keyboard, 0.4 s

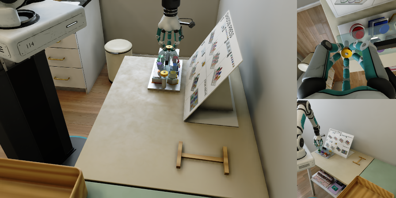R 90 548 1081, 0 100 0, -97 0 -23, 36, tips 0 -26 147, 25 -8 146, 15 21 147, -16 21 146, -24 -8 147. Base. Camera 1418, -1 62 78, 100 1 0

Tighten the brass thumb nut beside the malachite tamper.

> a1 f1 s1 x1 thumb 0 2 0 index -1 0 1 middle -1 -3 0 ring 1 -2 0 little 3 0 0
